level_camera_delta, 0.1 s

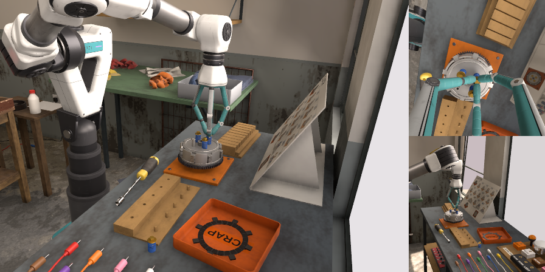R 31 368 880, 0 100 0, 83 0 -55, 6, tips 0 -9 198, 8 4 198, -9 5 198. Base. Camera 482, 2 40 92, 100 -4 0

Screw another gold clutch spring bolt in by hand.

R500502499500581500494t500509497i486493494m514492494 B500500500
